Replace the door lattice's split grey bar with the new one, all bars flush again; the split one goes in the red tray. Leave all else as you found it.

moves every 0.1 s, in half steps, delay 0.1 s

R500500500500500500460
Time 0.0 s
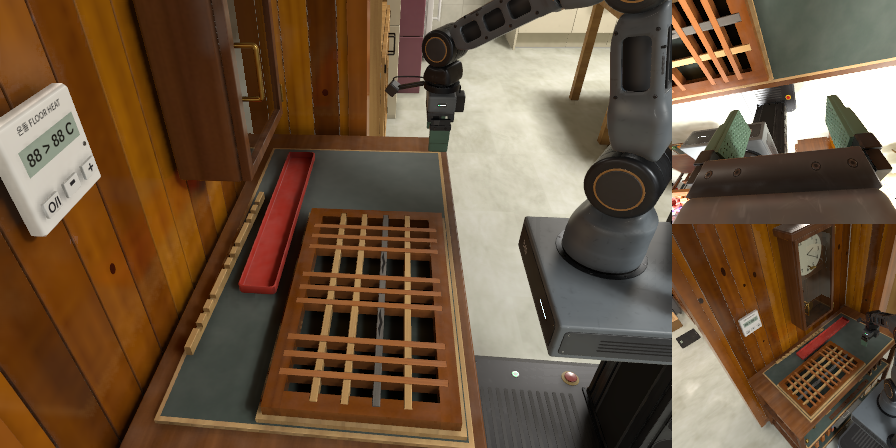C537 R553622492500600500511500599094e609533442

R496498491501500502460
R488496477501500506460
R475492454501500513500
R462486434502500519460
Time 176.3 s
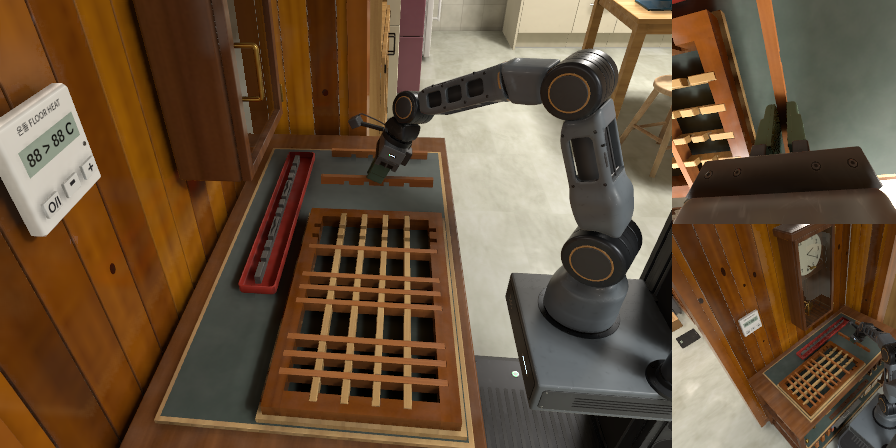C537 R520654502458591506511499599011e601576448

R491500395
R489500396
R487500396
R490504404
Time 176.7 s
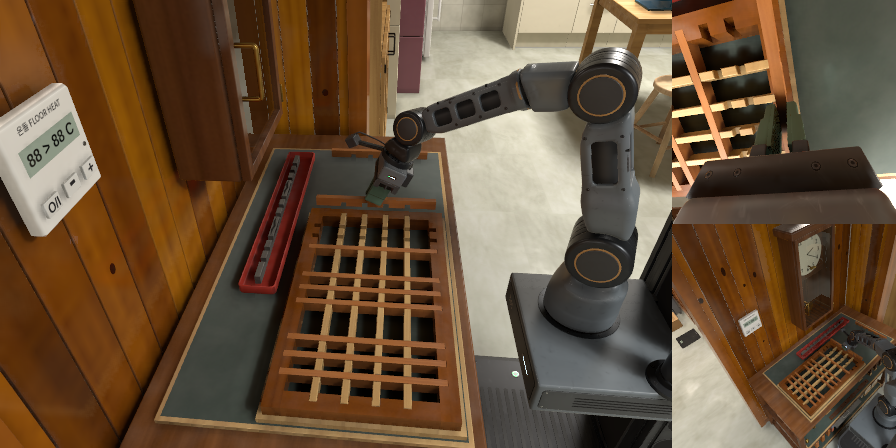C537 R518654479458591506511499599011e606574439

R491510414
R493516440
R495520465
R498512486
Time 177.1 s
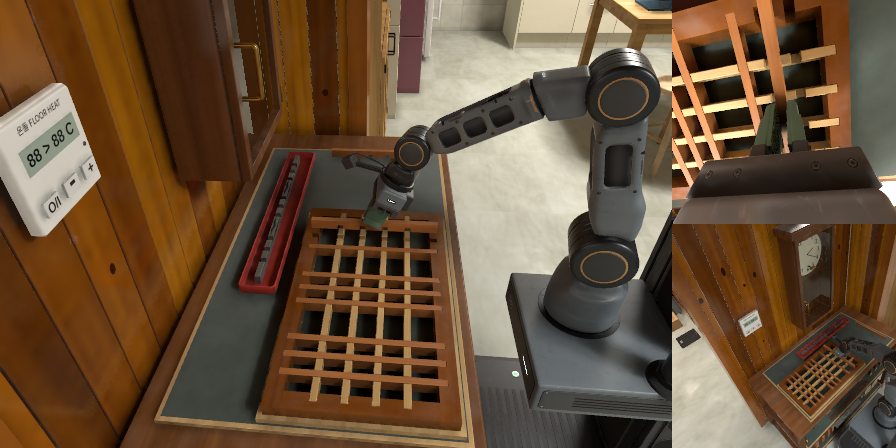C537 R516656462458591506511499599011e609573435

R500504496
hold
hold
R501504502
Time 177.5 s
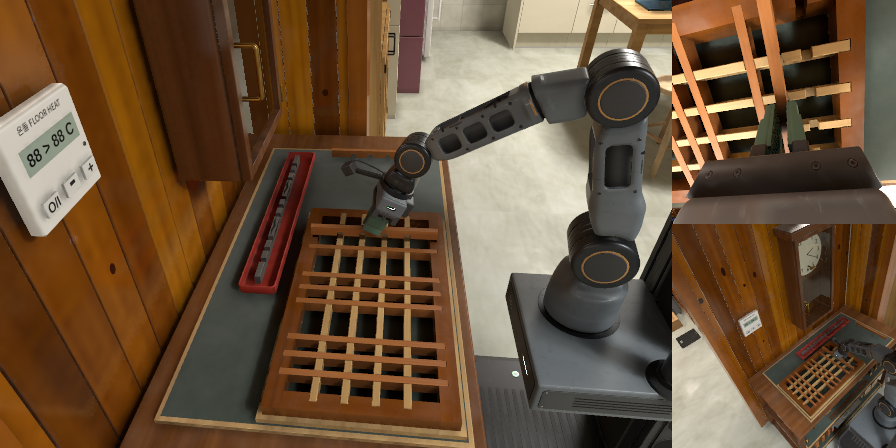C537 R516657460458591505510499599011e609573435

R499508503498500501500
R499514503
R500520500
R500522500
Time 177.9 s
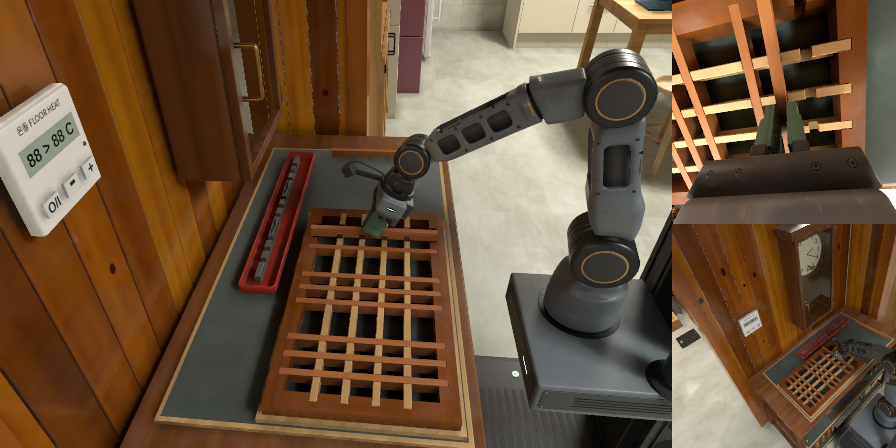C537 R516659460458591504511500599011e608573435

R498526501
R498526501
R498530501
R498530501
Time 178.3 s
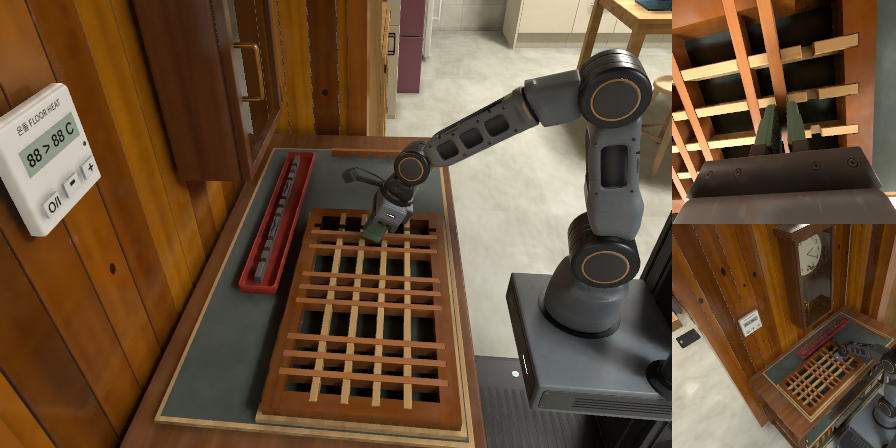C537 R516662460457590505510500599011e606573436

R498528501
R498524501
hold
hold
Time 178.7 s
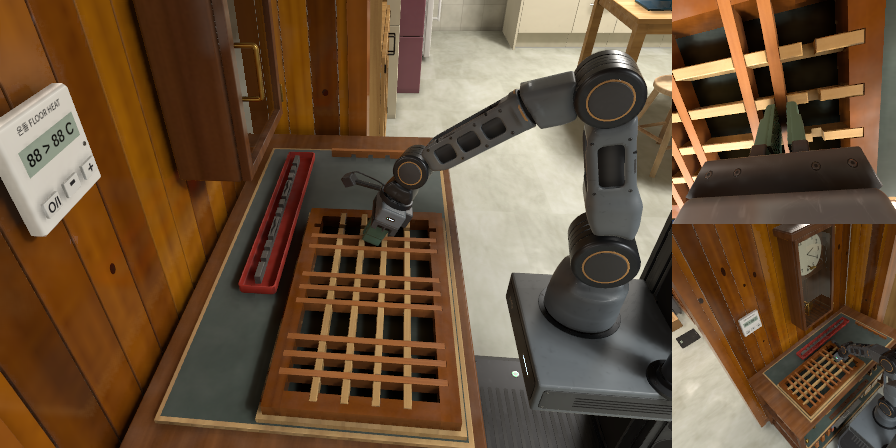C537 R516664460458591505510500599011e605574436

R498510501
R500502500500500500513
R500500500
hold
hold
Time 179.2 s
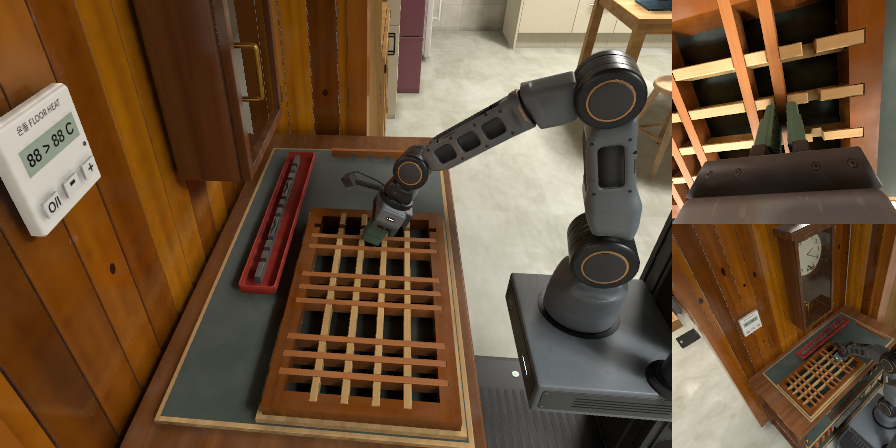C537 R516664460458591505510500599014e605574436

hold
hold
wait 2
R500484500
R501468506
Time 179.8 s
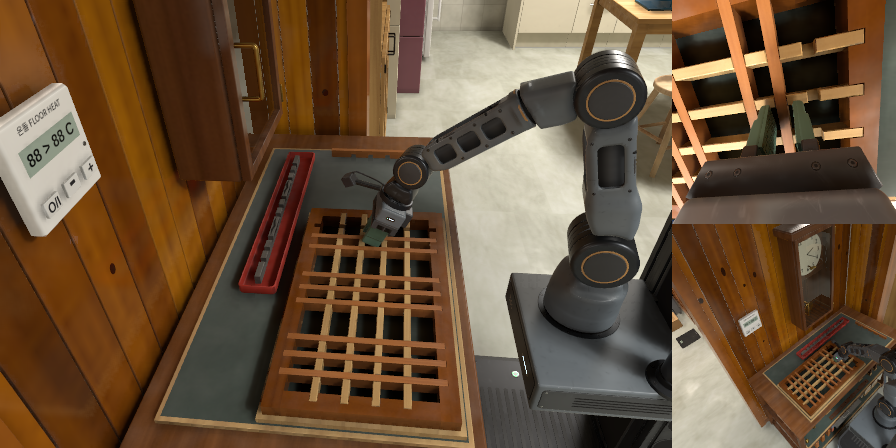C537 R516664460458591505510500599024e605574436

R503460531
R506464563
R508474588
R509488601
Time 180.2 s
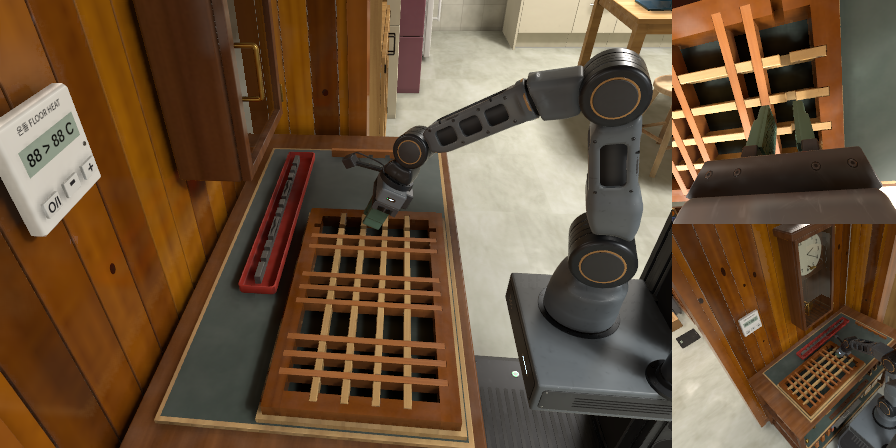C537 R517656469458591504510500599024e607573436

R511498604
R512500606
R511500609
R511500609
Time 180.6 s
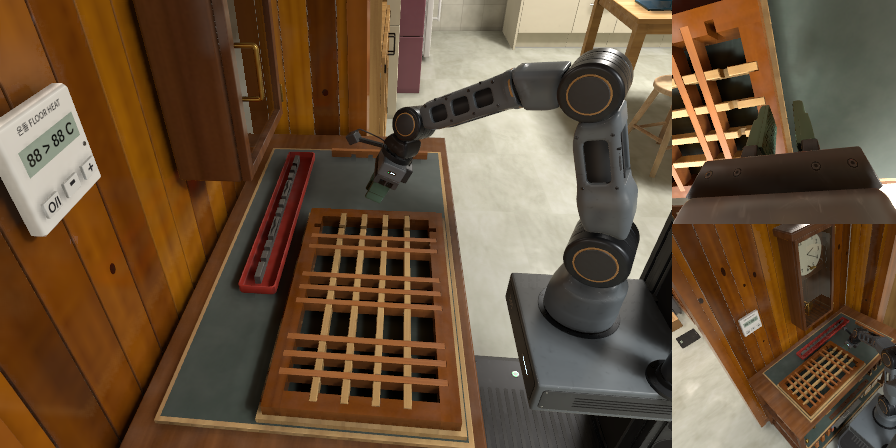C537 R519655491458591504510500599024e604575443

R510500607
R511500609
R512502606502500499500
R513500608
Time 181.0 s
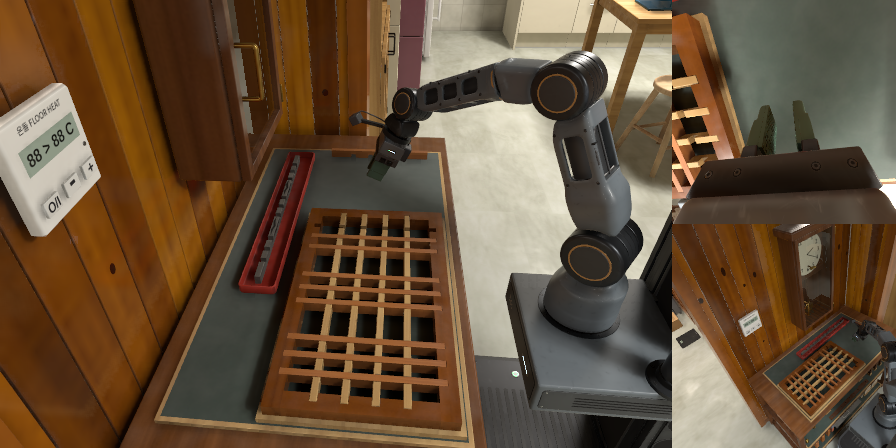C537 R521655514458591504510500599024e598579454

R511500609
R511500609
R510502607
R511502604
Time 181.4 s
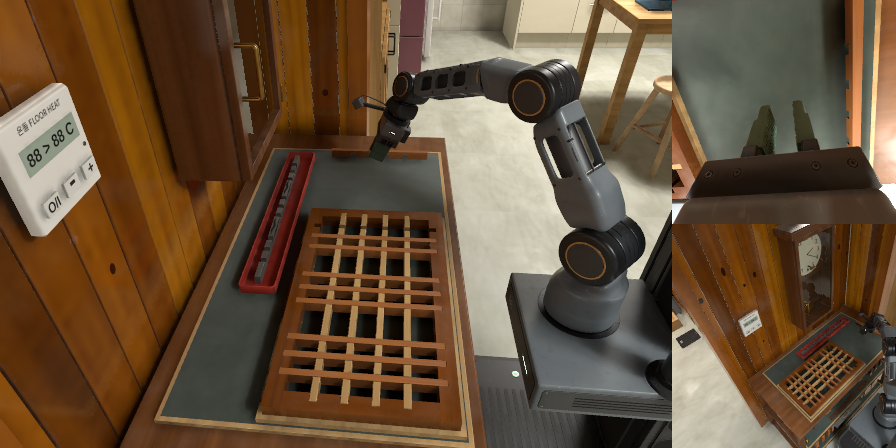C537 R524655537459591504510500599024e594587467

R510508598
R510514587
R505522561
R502524534
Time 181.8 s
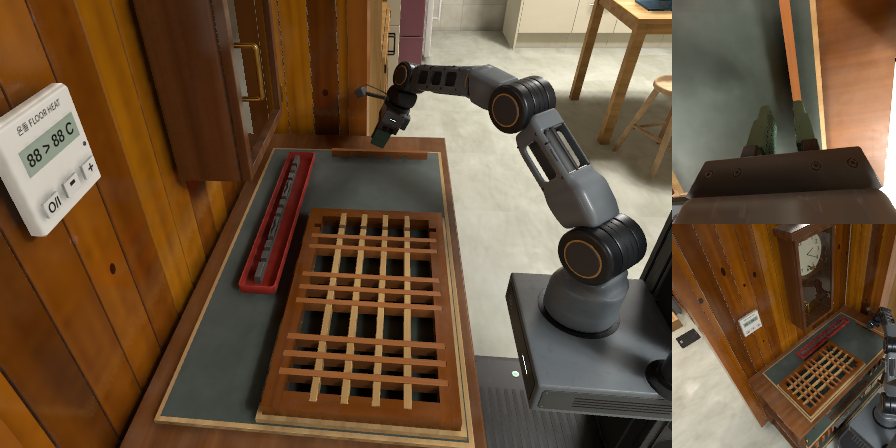C537 R526658557459591504510500599024e591599481

R499514513
hold
R499500498
hold
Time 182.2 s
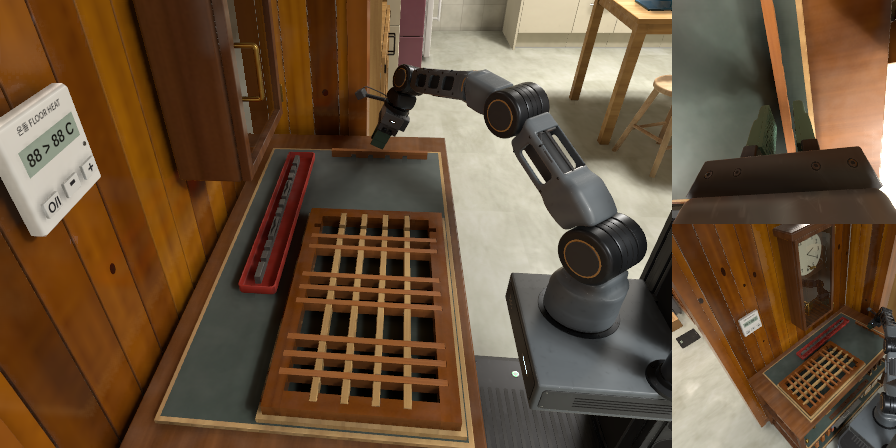C537 R526660560459591505510499599024e590604485

R500502500
R500512500
R502522499500502500500
R501528497
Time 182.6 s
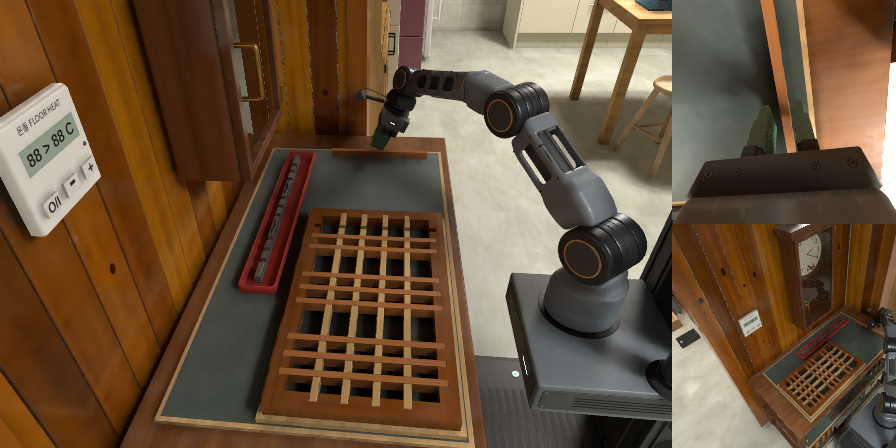C537 R526662559459591505510500599024e590604485

R501526497
R500518500
hold
hold
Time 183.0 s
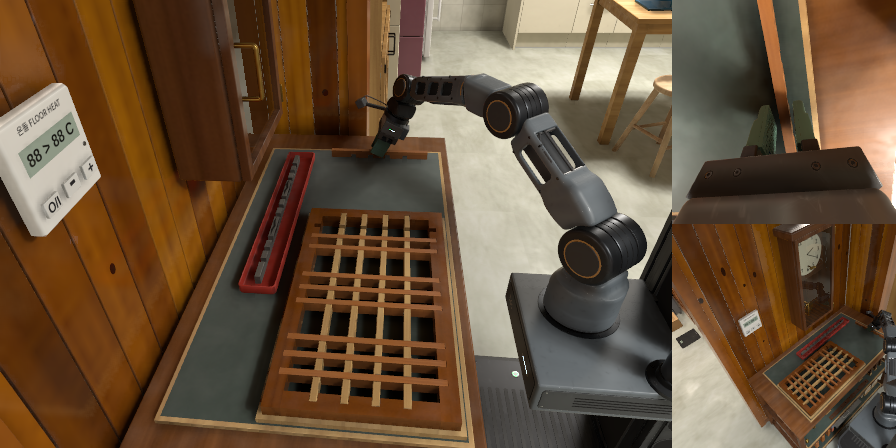C537 R526666559459591505511499599024e590604485

R502500499500500500476
hold
R500500500
hold
hold
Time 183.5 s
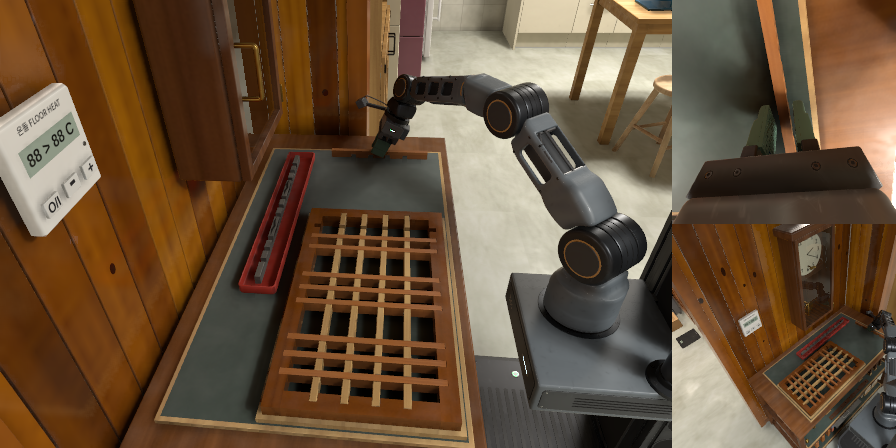C537 R527666559458591505511499599022e590604485

hold
hold
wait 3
R500484500
R500468500
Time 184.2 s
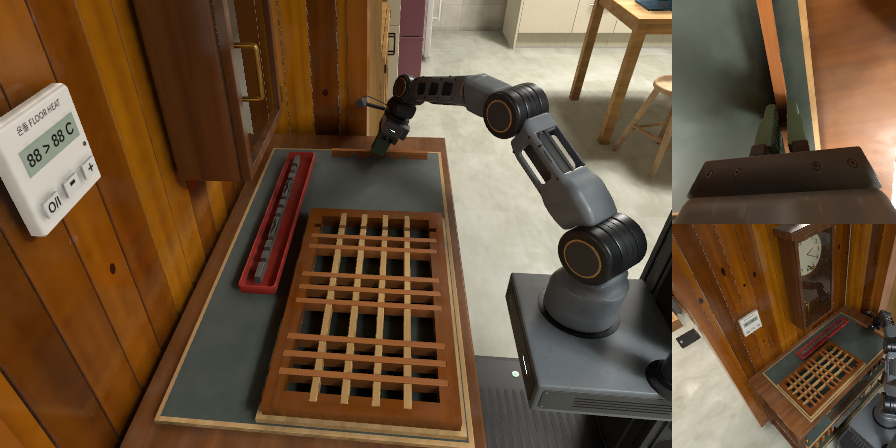C537 R527666559459591505511499599011e590604485

R500458500
R500460500
R500476500
R500490500
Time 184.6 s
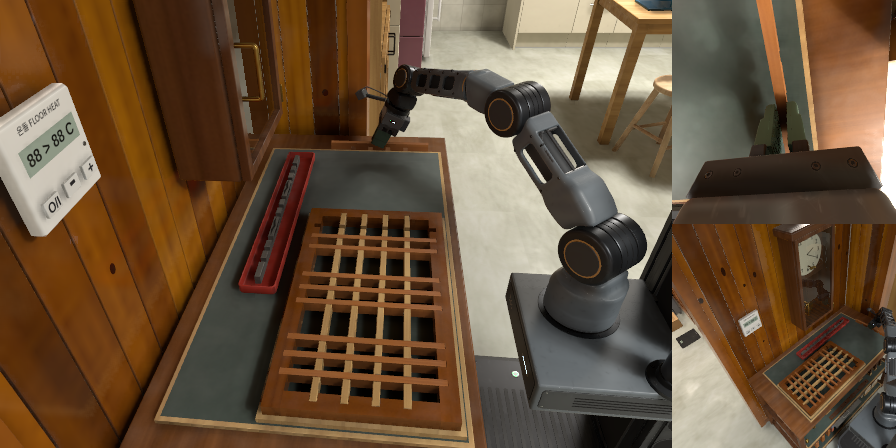C537 R527659559459591505511499599011e590603484

hold
hold
R498490490
R497480477
R495476448
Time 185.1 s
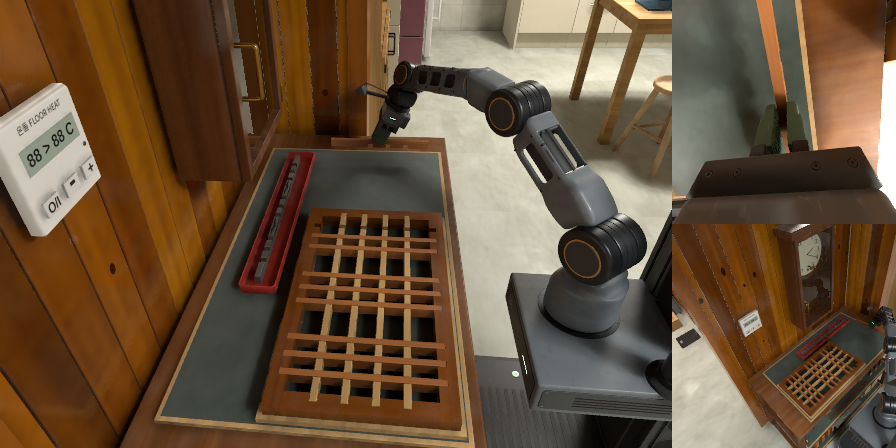C537 R527657559459591505511500599011e590602484

R492482423
R490490402
R489496396
R491500395
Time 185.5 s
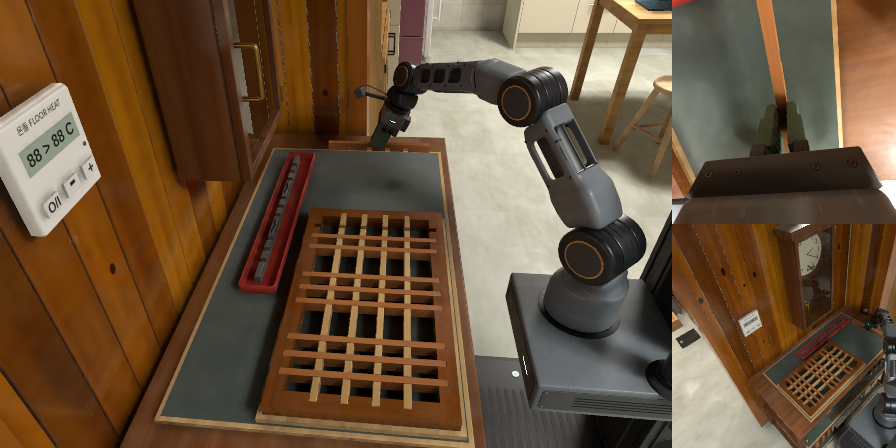C537 R525654544458591506511499599011e593591473

R491500395
R489500396
R488498394
R488498394
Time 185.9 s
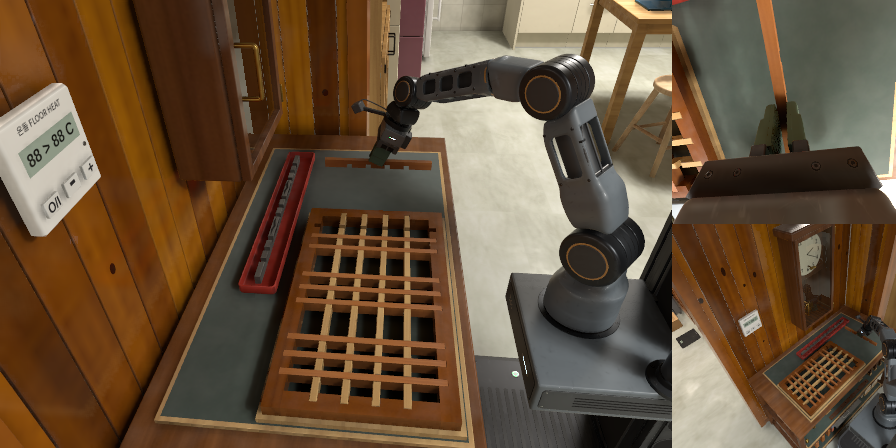C537 R522654522458591506511499599011e597581459

R490500393
R489500396
R489500396
R490500397
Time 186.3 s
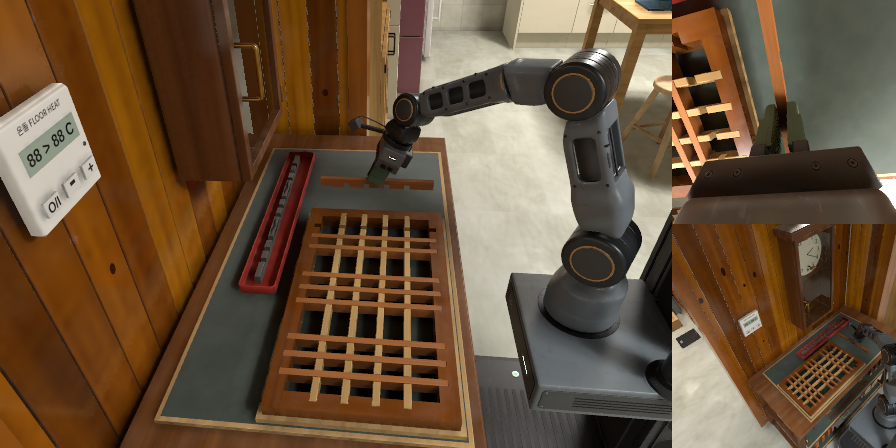C537 R520654499458591506511499599011e602576447

R490500397
R490504402
R491510414
R493516440
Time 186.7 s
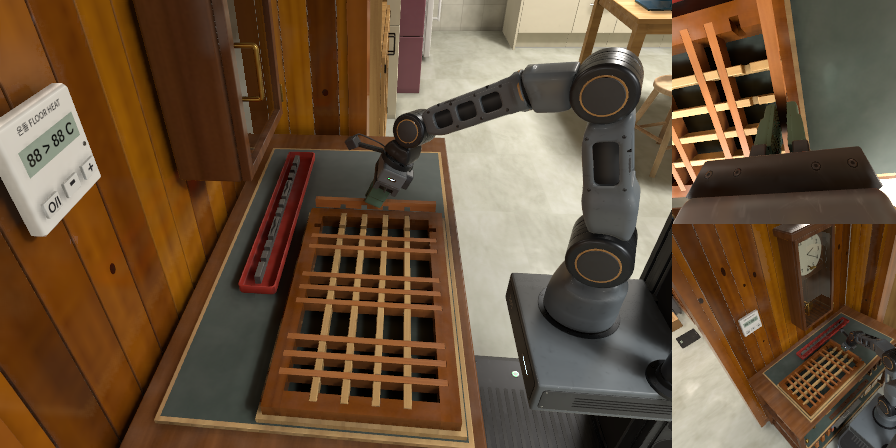C537 R518654478459591506511499599011e607573439

R497520464
R498514486500498500500
hold
hold
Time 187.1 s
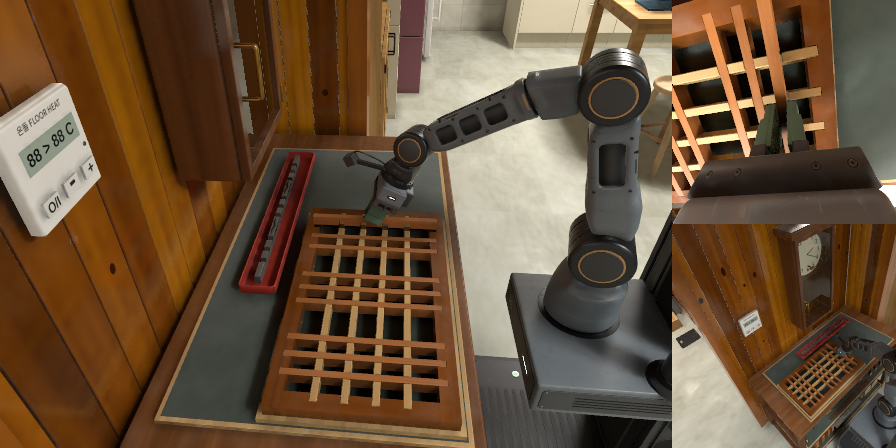C537 R517657468459591505511499599011e607573437

hold
R501502502498500501500
R501506502
R501512502
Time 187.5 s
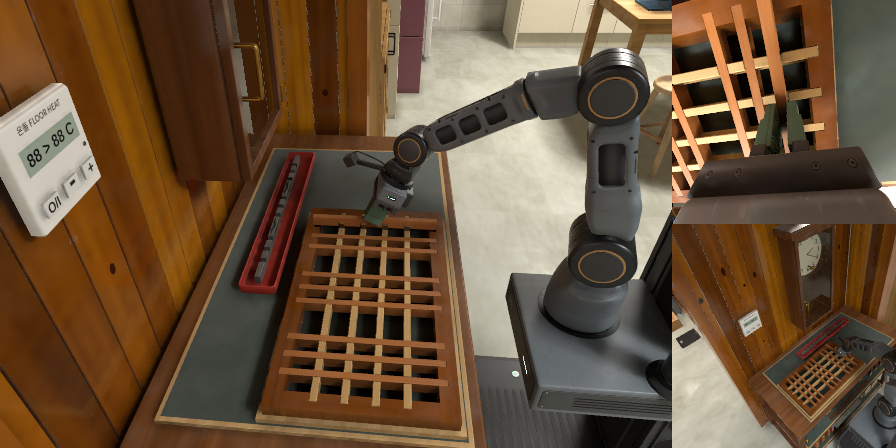C537 R517658469458591505510500599011e607573437

R499518503
R498522501
R498524501
R498526501
